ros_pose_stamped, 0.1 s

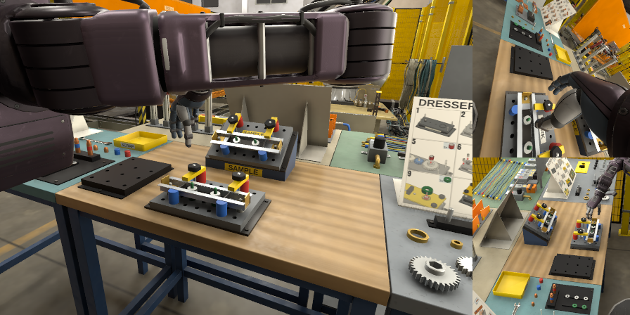R 377 -78 184, -1 1 -100, 60 80 1, 60, tips 13 3 104, 20 76 105, 5 76 105, -9 34 56, -18 33 50. Base. Camera -150 -433 366, 87 36 -34, 39 -92 2
pose: {position: {x: 0.3774, y: -0.0782, z: 0.1835}, orientation: {x: -0.319, y: -0.948, z: -0.004, w: 0.005}}
gripper: {position: 0.0602}
thumb: {thumb_x: 0.0127, thumb_y: 0.0030, thumb_z: 0.1045}
index: {index_x: 0.0203, index_y: 0.0758, index_z: 0.1054}
middle: {middle_x: 0.0054, middle_y: 0.0758, middle_z: 0.1051}
ring: {ring_x: -0.0086, ring_y: 0.0336, ring_z: 0.0557}
little: {little_x: -0.0183, little_y: 0.0332, little_z: 0.0499}
base: {forward: 0.0000, left: 0.0000, turn_left: 0.000}

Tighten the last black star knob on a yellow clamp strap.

pose: {position: {x: 0.3677, y: -0.0810, z: 0.1913}, orientation: {x: -0.277, y: -0.961, z: -0.002, w: 0.009}}
thumb: {thumb_x: 0.0129, thumb_y: 0.0030, thumb_z: 0.1045}
ring: {ring_x: -0.0087, ring_y: 0.0335, ring_z: 0.0556}
little: {little_x: -0.0176, little_y: 0.0333, little_z: 0.0494}
